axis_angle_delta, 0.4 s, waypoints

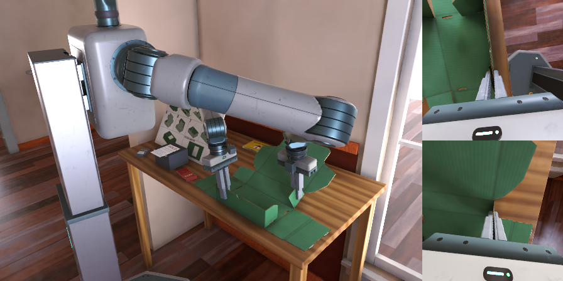R 563 -269 55, 12 2 -99, 19 -98 0, 2. L 358 -112 45, 4 -16 -99, -98 -21 0, 10. Base. Camera -185 -1005 729, 44 80 -41, 87 -50 -4

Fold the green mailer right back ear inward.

right position: -1.8 -0.3 0.4; rotation: 0.20 -0.98 0.01 19.5; gripper: 0.0
left position: 0.0 0.0 0.0; rotation: -0.08 -0.99 0.08 0.2; gripper: 0.0
base: 0.0 0.0 0.0
